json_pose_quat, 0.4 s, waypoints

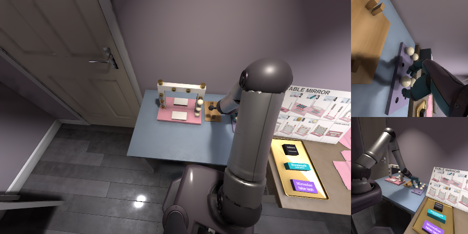R 551 -34 47, -10 -56 -82, 98 -17 0, 44, tips 15 17 124, 23 76 125, 6 76 125, -10 40 66, -21 39 59. Base. Camera 7 179 745, 49 19 -85, 36 -93 0
{"arm": {"position": [0.551, -0.034, 0.047], "rotation": [0.193, 0.731, 0.613, -0.229], "gripper": 0.044, "thumb": [0.015, 0.017, 0.124], "index": [0.023, 0.076, 0.125], "middle": [0.006, 0.076, 0.125], "ring": [-0.010, 0.040, 0.066], "little": [-0.021, 0.039, 0.059]}, "base": [0.000, 0.000, 0.000]}

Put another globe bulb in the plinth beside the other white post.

{"arm": {"position": [0.551, -0.037, 0.038], "rotation": [0.193, 0.731, 0.613, -0.230], "gripper": 0.030, "thumb": [0.015, 0.025, 0.124], "index": [0.023, 0.070, 0.125], "middle": [0.006, 0.068, 0.125]}}
